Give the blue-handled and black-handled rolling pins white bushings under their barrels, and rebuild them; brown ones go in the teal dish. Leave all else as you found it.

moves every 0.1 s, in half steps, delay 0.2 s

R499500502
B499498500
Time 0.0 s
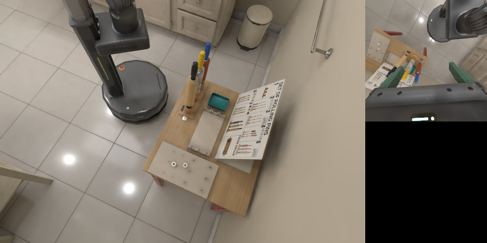C568 R475625428500600500477500597110e423579503

B496494500
B491488500
B487482500
R499500497 B483476500
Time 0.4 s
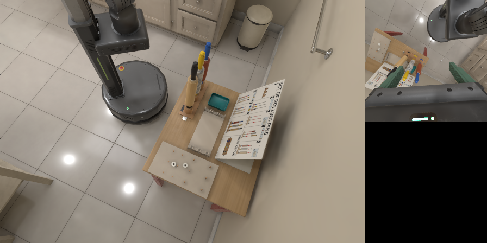C568 R474625426500600500477500597110e421579500

B479470501
B475465501
B471460501
B468456500
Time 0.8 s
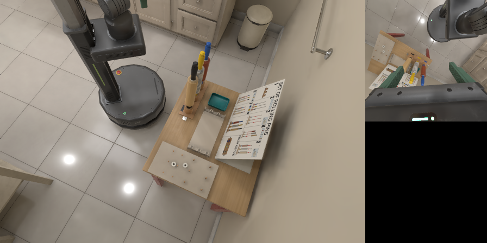C568 R469625412500600500477500597110e416579486

B466452500
B464449500
B462446501
B460444501
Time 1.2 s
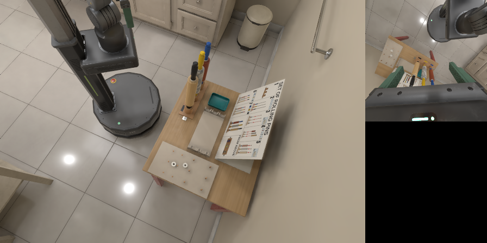C568 R459625389500600500477500597110e406579463

B459442501
B458441501
B458441501
B459442501
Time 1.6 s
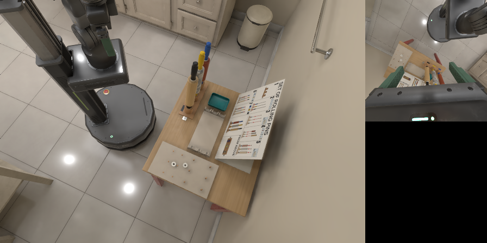C568 R448625360500600500477500597110e395579435

B459443500
B460444500
B462446501
B464449501
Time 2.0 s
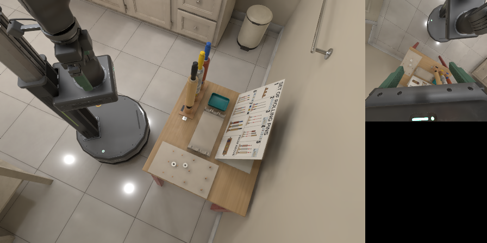C568 R436625332500600500477500597110e383579406

B466453501
B469457500
B472461500
B476466500
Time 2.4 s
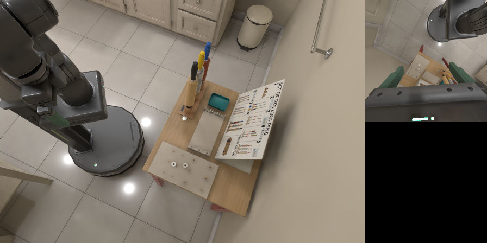C568 R427625308500600501477499597110e373579383

B480471501
B483476501
B487482500
B492488500
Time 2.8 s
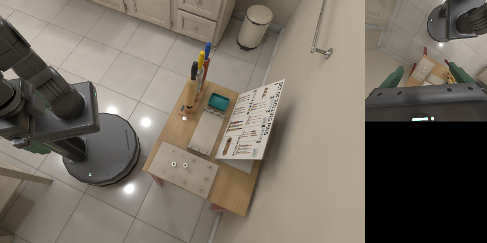C568 R421625294500600501476499597110e367579368

B496495500
hold
hold
hold
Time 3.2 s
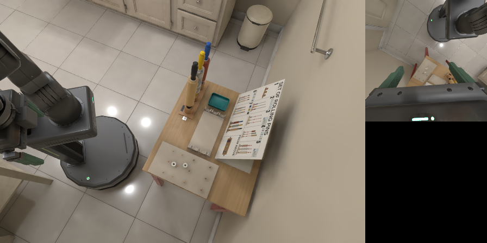C568 R419625290500600501476500597110e366579364

hold
hold
hold
R506504501497496501460
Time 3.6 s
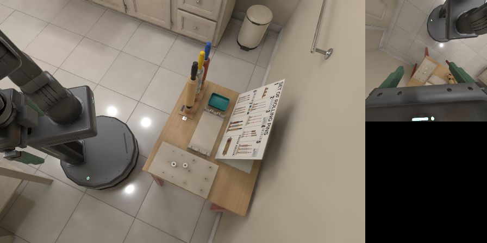C568 R419625290500600500476500597110e366579364

R516506499495492502460
R521510499495490502460
R523512498495488502460
R528512498492486503460
R534514499489484504468
